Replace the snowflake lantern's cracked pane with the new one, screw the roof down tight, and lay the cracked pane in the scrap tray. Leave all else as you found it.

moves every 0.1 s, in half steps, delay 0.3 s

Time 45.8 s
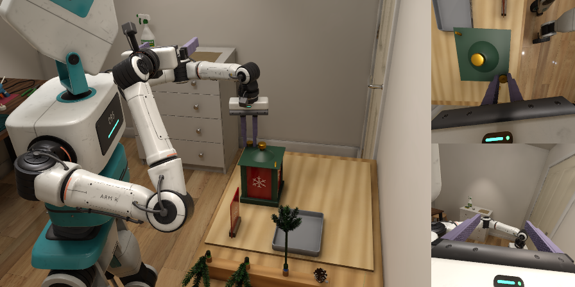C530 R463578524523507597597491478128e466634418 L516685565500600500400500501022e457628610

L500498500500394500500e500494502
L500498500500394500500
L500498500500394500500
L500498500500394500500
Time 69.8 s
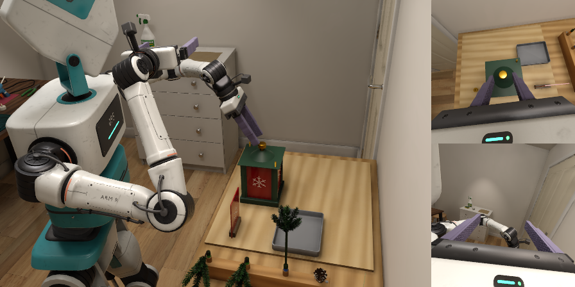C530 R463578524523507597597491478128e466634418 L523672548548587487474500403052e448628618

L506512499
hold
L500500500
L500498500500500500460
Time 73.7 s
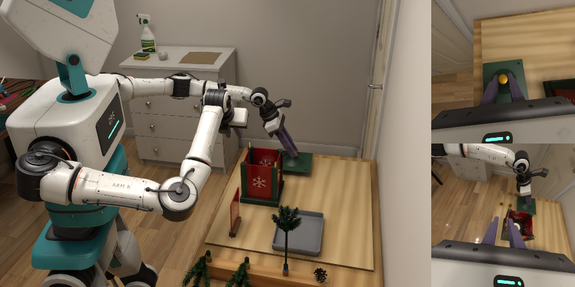C530 R504665544517577561596500473026e467641438 L561714589549586487474500403027e454644609

L498502500
R500500500
hold
hold
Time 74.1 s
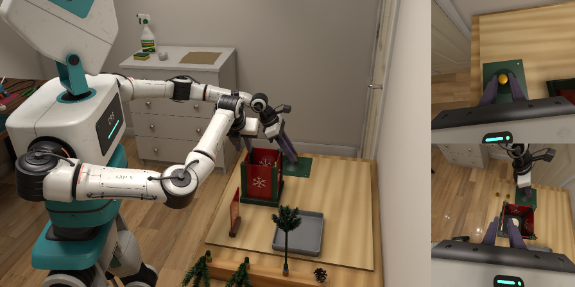C530 R510678547515584552596500471026e466640447 L561718589549586487474500403041e455646607

R505524511
R507546523
R506554527500502498500
R507550521
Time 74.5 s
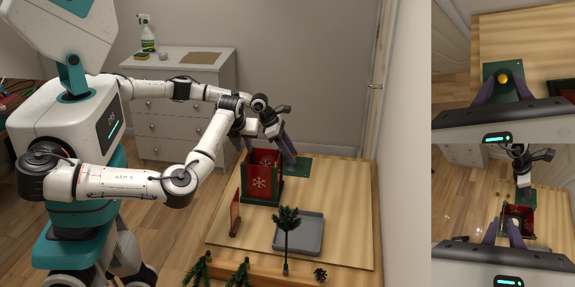C530 R511678547516584552596500471026e466641447 L560719589549586487474500403052e455646607

R504540515
R505528509
R501514506
hold
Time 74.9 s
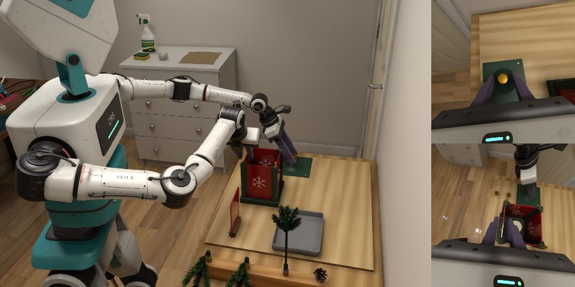C530 R512690552516584552596500471026e465644452 L560719589549586487474500403052e454646607

hold
R500500500500500500473
hold
hold
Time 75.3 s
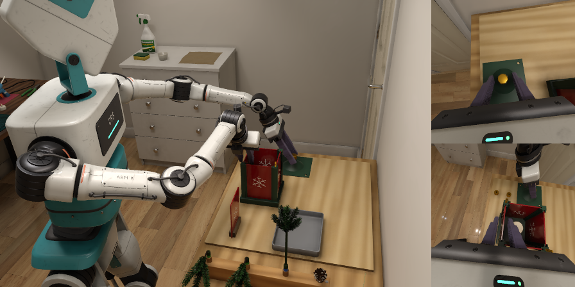C530 R512693553517584552596499470026e464646453 L560719589549586487474500403052e454646607

hold
hold
hold
hold
hold
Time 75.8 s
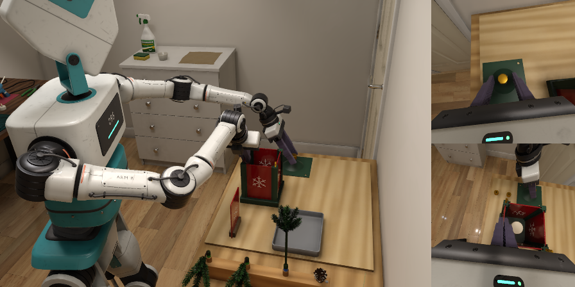C530 R512693553517584552596499471002e464646453 L560719589549586487474500403052e454646607

R500484500 L485472504
R500466500 L471440508500500500474
R500446500 L462412509
R500434500 L463394507
R500426500 L465386505
R500424500 L465382503
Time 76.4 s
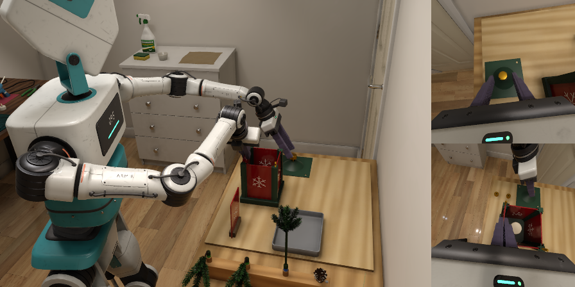C530 R512688553516584552596500471002e464644453 L556710590549586487475500403052e451643612

R500426500 L465382503
R502426500 L469388504
R500424500e502462514 L475412503e492466511
R500426500 L484440502
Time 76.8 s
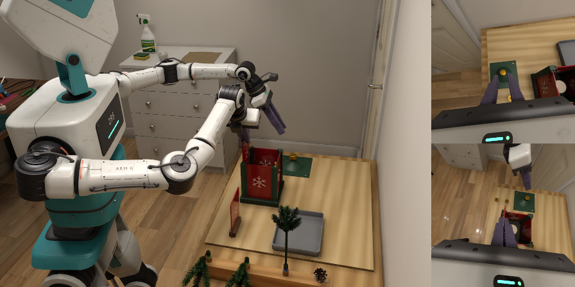C530 R512671553517584552596500471002e466636454 L548684591549586487475500403026e444633621

R502436500 L492470501
R500448500 L498490500
R500472500 L500500500
R500492500
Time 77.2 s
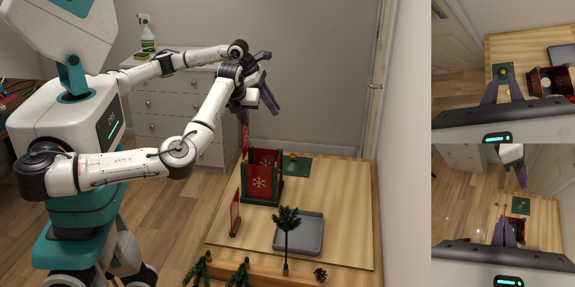C530 R512655553517584552596500470002e467627456 L543667592549586487475500403026e441627624

hold
hold
R494500469
R487500434500502502500 L497500495502502500500
R479498404501504504500 L482500467510514499500
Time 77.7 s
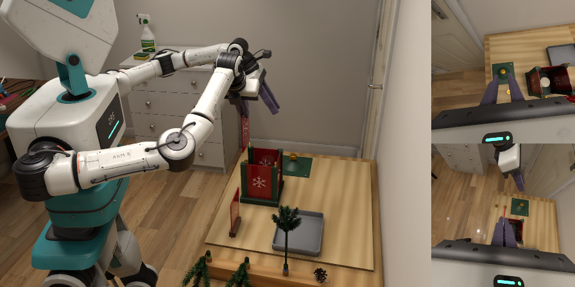C530 R512649553517584552596500471002e467622457 L543667592548586487474500403026e441626624

R474498387501506506500 L464500438518526499500
R470500381499508504500 L445500415524538499500
R473500379499512504500e486532397 L436500398531546498500
R473500377497518504500 L431500389533550499500
